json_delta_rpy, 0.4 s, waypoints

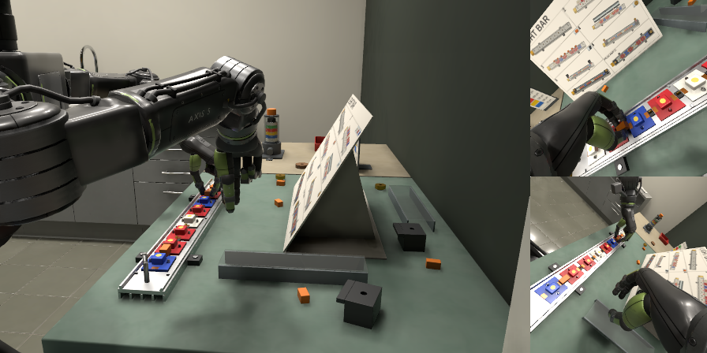R 402 -207 129, -1 -2 -100, 18 98 -2, 26, tips 15 26 124, 23 67 125, 6 68 125, -10 40 66, -21 39 60. L 396 127 43, 0 -1 -100, -93 36 0, 9, tips 16 -33 124, 24 -57 125, 5 -56 126, -10 -43 56, -22 -41 51. Base. Camera 307 -889 368, 21 94 -28, 97 -22 0

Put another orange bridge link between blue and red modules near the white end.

{"right": {"position": {"x": 0.3, "y": 0.2, "z": 0.0}, "grip": 0.28, "thumb": {"thumb_x": 0.1, "thumb_y": -0.1, "thumb_z": 0.0}, "index": {"index_x": 0.4, "index_y": 0.5, "index_z": -0.1}, "middle": {"middle_x": 0.0, "middle_y": 0.4, "middle_z": 0.0}, "little": {"little_x": 0.2, "little_y": 0.0, "little_z": 0.1}}, "left": {"position": {"x": -2.8, "y": 0.0, "z": -1.1}, "rotation": {"roll": 0.1, "pitch": -0.2, "yaw": 0.1}, "grip": 0.00, "thumb": {"thumb_x": 0.0, "thumb_y": -20.0, "thumb_z": -7.0}, "index": {"index_x": -1.9, "index_y": 9.3, "index_z": -3.7}, "middle": {"middle_x": 0.3, "middle_y": 10.0, "middle_z": -5.3}, "ring": {"ring_x": -0.2, "ring_y": -0.3, "ring_z": -0.3}, "little": {"little_x": 0.4, "little_y": 0.0, "little_z": 0.0}}, "base": {"forward": 0.2, "left": 0.1, "turn_left": 0.0}}
